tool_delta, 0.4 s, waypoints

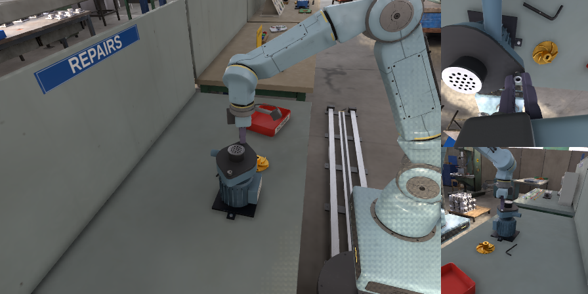R 39 461 643, 0 100 -1, -4 1 100, 11. Camera 648, -3 61 79, 100 6 0

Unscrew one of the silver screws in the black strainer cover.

R497502500499500400497
